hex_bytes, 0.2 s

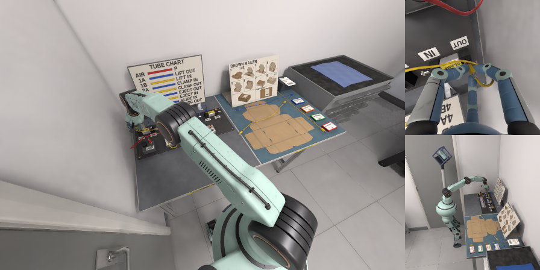R -400 625 532, -31 94 14, -86 -34 39, 14, tips 0 -15 147, 13 7 147, -13 8 147. Base. Head -20 53. Camera 709, 0 80 60, 100 0 0

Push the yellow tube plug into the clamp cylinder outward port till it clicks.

800800800800800800FFF8008228007E07EE8018207EE801800800800800800
